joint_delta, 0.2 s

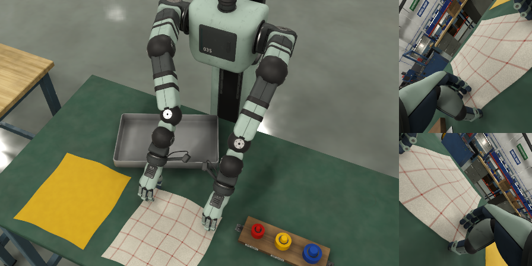R joints 108 -18 26 53 32 -10 1, 670 15 14, 7 0 -100, 100 -3 7, 39, tips 12 4 105, 17 56 106, 3 56 105, -11 56 102. L joints 116 10 11 72 6 -5 -14, 677 219 13, 5 0 -100, -100 5 -5, 41, tips 12 -5 105, 18 -55 105, 4 -61 105, -10 -56 102. Torso joints 652. Base. Camera 1231 435 1159, -58 -26 -77, -42 91 0

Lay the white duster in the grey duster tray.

R489498493499496529504485t501514500i500500500m500500500r500500500 L488502501498495531502485t501487500i500500500m500499500r500500500 B500500500
